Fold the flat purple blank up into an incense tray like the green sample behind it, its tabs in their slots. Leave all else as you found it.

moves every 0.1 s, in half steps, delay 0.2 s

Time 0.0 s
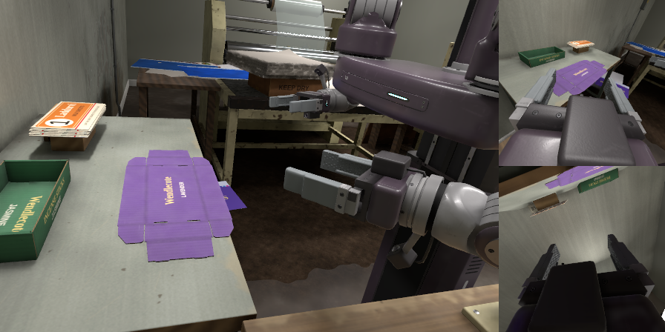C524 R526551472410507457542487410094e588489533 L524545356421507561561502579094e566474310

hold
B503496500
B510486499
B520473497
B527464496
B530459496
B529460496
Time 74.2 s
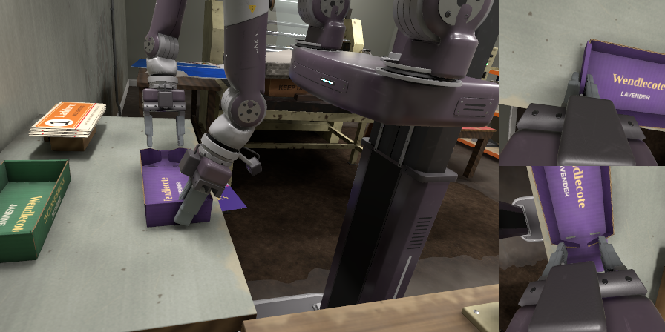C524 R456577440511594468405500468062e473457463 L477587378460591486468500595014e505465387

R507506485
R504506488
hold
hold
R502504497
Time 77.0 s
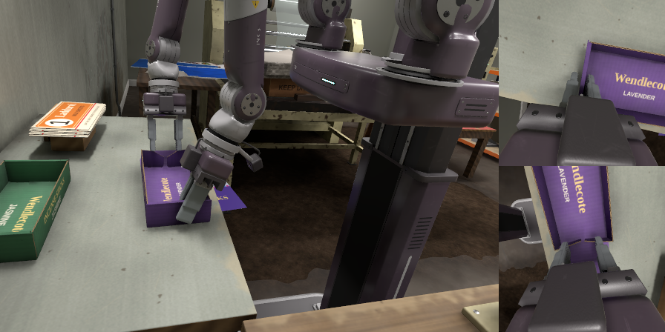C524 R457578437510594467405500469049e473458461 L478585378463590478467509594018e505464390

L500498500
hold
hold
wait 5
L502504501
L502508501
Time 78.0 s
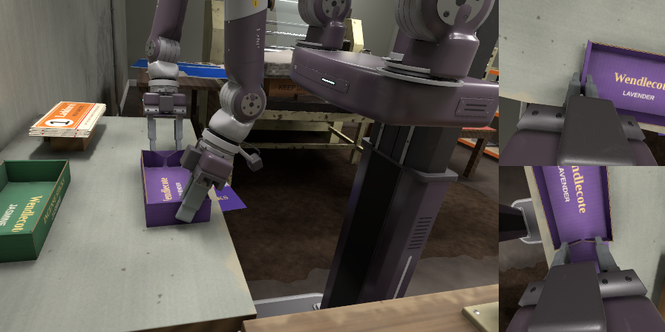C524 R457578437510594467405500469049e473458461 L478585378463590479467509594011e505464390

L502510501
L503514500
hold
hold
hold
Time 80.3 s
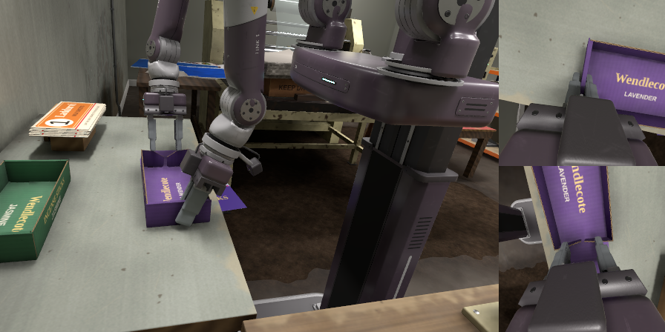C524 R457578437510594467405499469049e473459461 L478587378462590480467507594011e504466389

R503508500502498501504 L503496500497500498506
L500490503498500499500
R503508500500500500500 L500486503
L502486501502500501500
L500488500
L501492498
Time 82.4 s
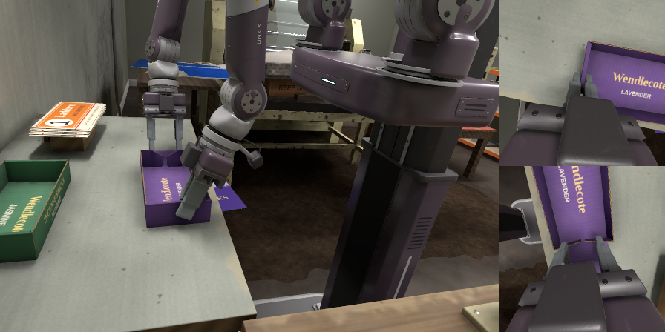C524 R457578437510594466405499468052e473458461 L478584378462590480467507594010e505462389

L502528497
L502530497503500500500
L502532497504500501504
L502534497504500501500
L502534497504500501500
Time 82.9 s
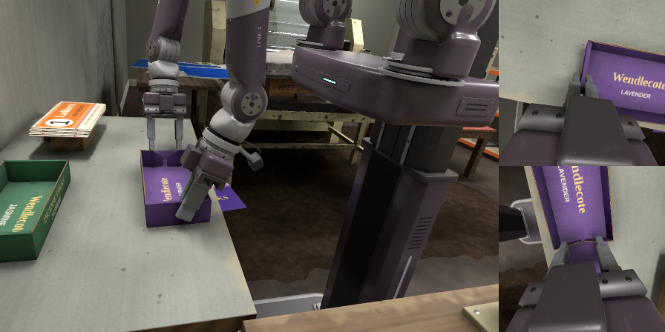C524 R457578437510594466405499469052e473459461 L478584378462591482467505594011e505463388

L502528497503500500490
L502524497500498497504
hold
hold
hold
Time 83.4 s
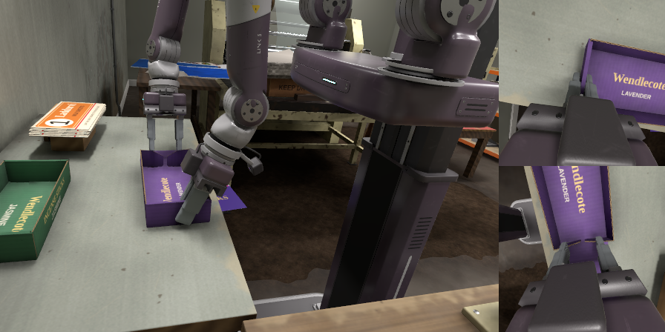C524 R457578437510594466405499469052e473459461 L478586378460590484467502594011e505465387

hold
L503508500503500500510
L502498504503500500513
L495492509503500500500
L496488512
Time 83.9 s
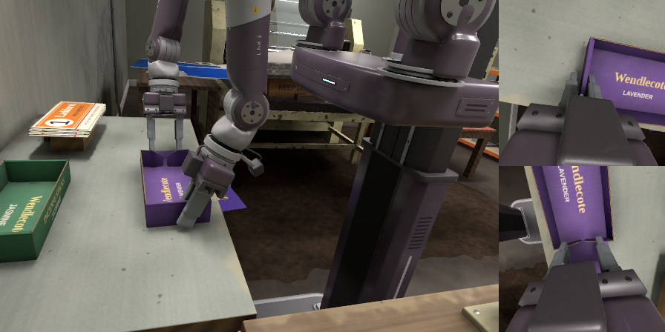C524 R457578437510594467405499468052e473458461 L479587378460591485467501594024e505466387

L498480509
L499474504
L500482500
L500492500500500500503
hold
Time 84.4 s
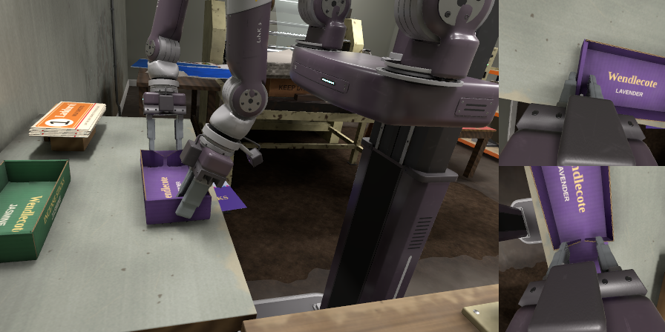C524 R457578437510594467405499468052e473458461 L477582380460591486467500594024e506461388

L503500500
hold
L502500501
hold
hold
hold
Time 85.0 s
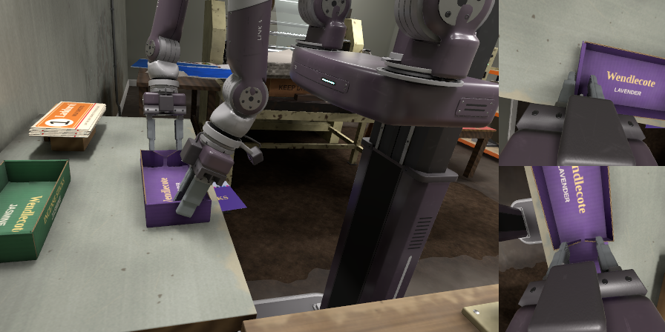C524 R457578437510594467405499468052e473458461 L478582380460591486467500594027e507460388

L501474498
L501448496499500502497
L499444494496500499500
L497456495492500497477
L492476494492500497500
L488494493491500498500
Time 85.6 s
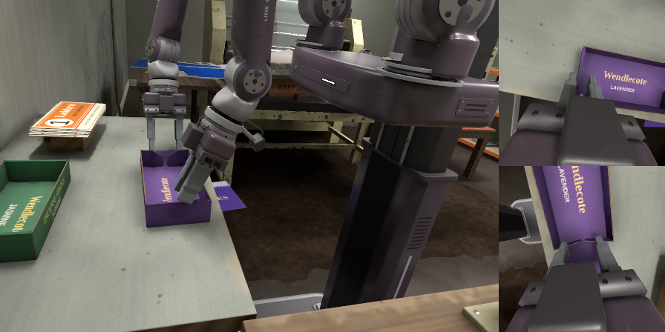C524 R457578437510594467405499468052e473458461 L478574379460590485467501594024e510453388

L494504495492500497500
L498508499494500498500
L502510501
L502510501
L502512501
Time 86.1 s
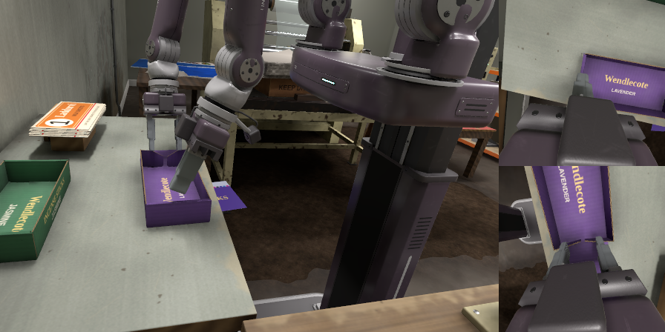C524 R457578437510594466405499468052e473458461 L476572378463590479467509594000e508451390

L500512500
L500512500
L503512500
L503508500
hold
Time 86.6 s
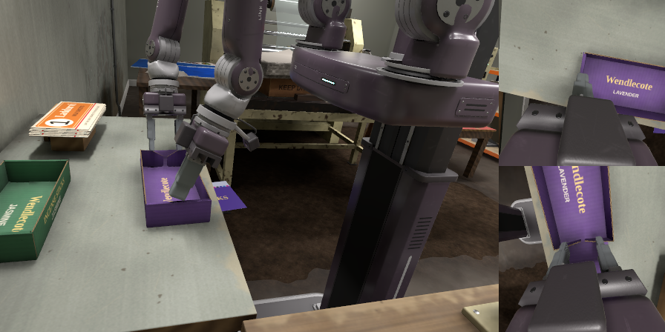C524 R457578437510594466405499468052e473458461 L476575378463590478467509594000e507454390

hold
L503510500
L503514500
L503516500
L503520500
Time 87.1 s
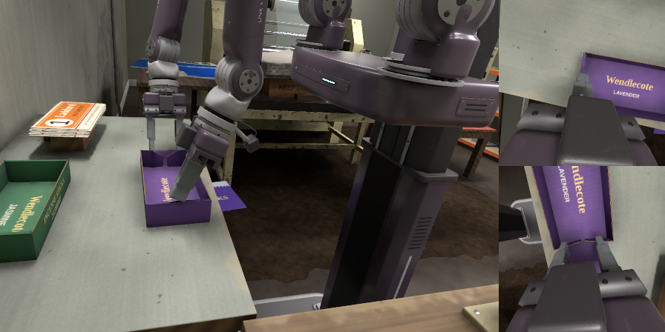C524 R457578437510594466405499468052e473458461 L476576378462590478467509594000e507455391

hold
hold
hold
L501506498498500496500
L501494498494500495500
L501490498482500494500
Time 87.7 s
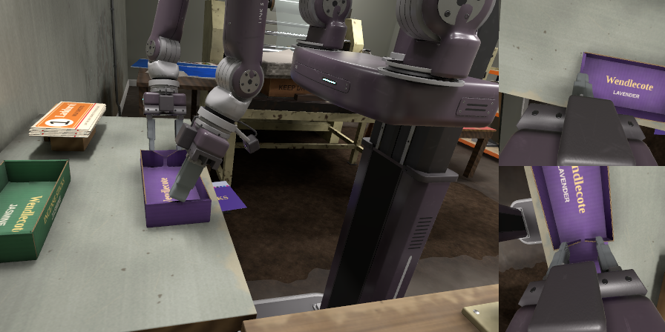C524 R457578437510594466405499469052e473459461 L476576378462590478467509594000e507455391

L501494498476500491500
L503502500484500495500
L501510498
L501510498
L501512498
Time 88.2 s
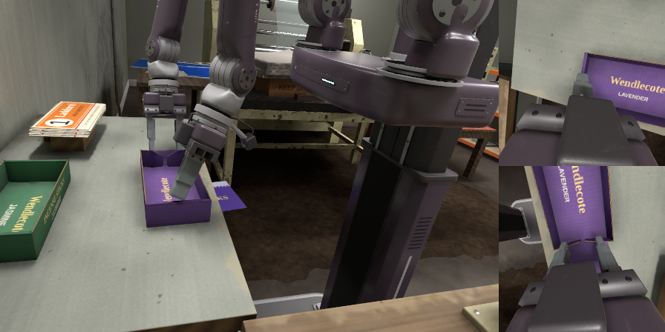C524 R457578437510594466405499468052e473458461 L476575378467588466468524592000e504455397

L501518498
L501520498
hold
hold
L502522497
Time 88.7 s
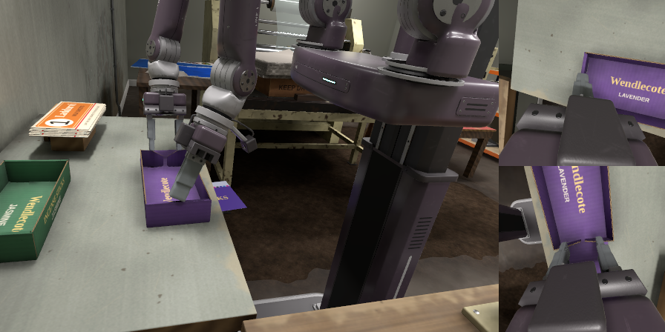C524 R457578437510594466405499469052e473459461 L476576378466587465468524591000e504456397

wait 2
L501506498506500499500
L503492500510500500528
L506486502519500505500
L509486505527500508500
L513498503527500508500
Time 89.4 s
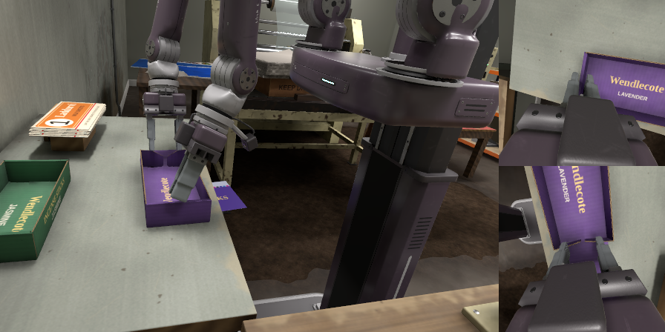C524 R457578437510594466405499468052e473458461 L476575378466589469468520593028e505455396

L512514502522500507500
L507536501
L504548498500500500492
L501544498
L503532500
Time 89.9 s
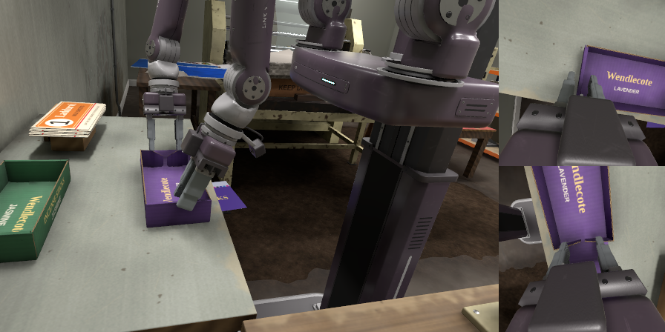C524 R457578437510594467405499468052e473458461 L478579378461591485467502594027e509456387

L503518500
hold
hold
L500498500500500500488
hold
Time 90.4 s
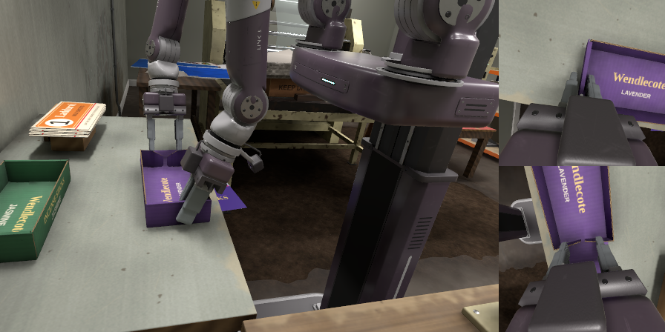C524 R457578437510594467405499468052e473458461 L478585378461591484467503594020e506464388

L501498498
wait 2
L501500498500500500497
L501502498
L501506498
L503510500
L503512500
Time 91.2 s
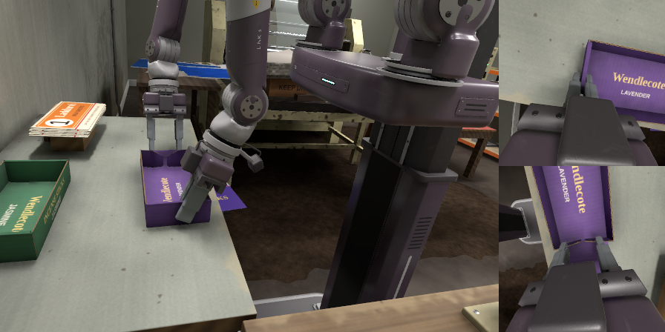C524 R457578437510594466405499468052e473458461 L478585378461591484467502594010e506464387

hold
hold
hold
hold
R501498508503500500484 L502510497
R495488519503500500478
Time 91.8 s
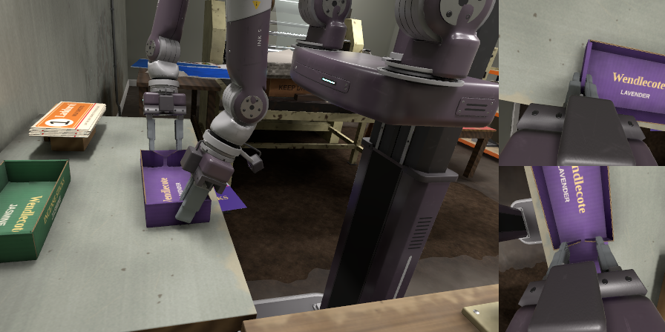C524 R457578437510594466405499469052e473458461 L478585378460590484467502594010e506464387

R485490534
R484502546
R491524534
R497538510501500498496
R506528482
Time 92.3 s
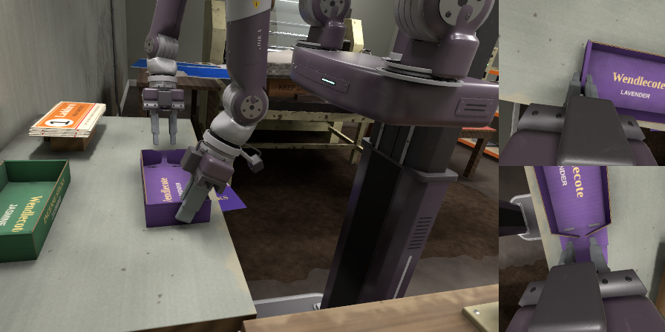C524 R455577444510594467405500469030e472458467 L478585378460590484467502594010e506464387

R515510458502500501496
R520502449
R520500449500500500519
R516498457
R510498467499500502526
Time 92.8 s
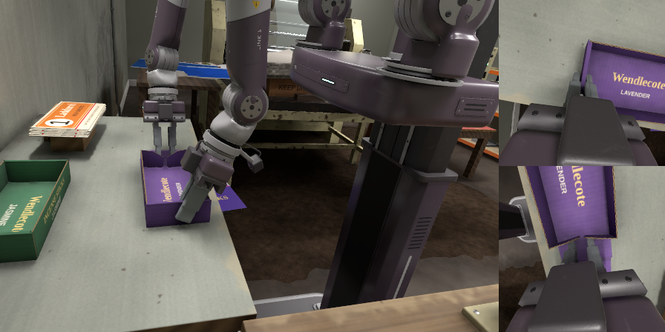C524 R457583439511594468405500468022e472463462 L478585378460590484467502594010e506464387

R509500476
R505500484500500500516
R503498490
R505496494498500499492
R504482495
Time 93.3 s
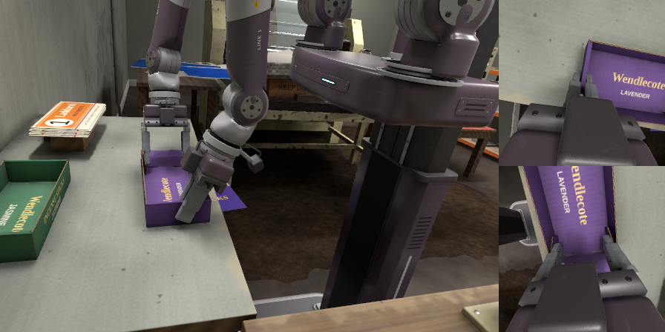C524 R459583431511594468405500469078e474463455 L478585378460590484467502594010e506464387

R501466498500500500490
R497460510500508500492
R494462523500518500496
R491470534499528502500
R491476537499534502500
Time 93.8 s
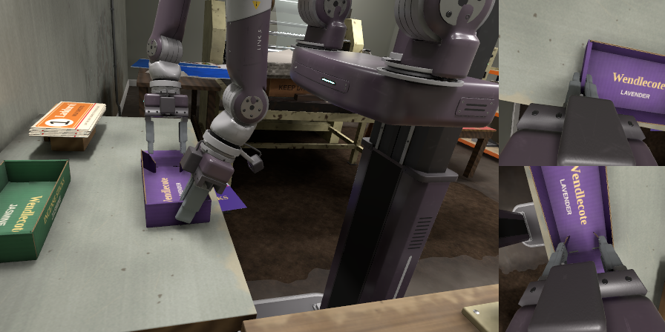C524 R459576432509594467404500473060e475457456 L478585378460590484467502594010e506464387

R492480539499538502500
R490482538499538502497
R490486538499538502500
R490490538500538500500
R490494538500538500500
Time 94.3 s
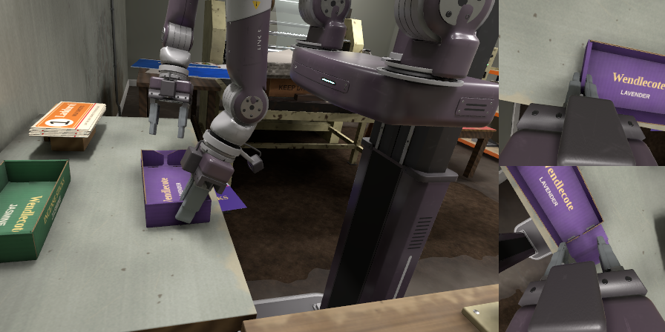C524 R456570442496593464400498506057e478450465 L478585378460590484467502594010e506464387

R490498538499536502496
R492504539499536502500
R491508541499538502500
R489508540500538503500
R489508540500538503496
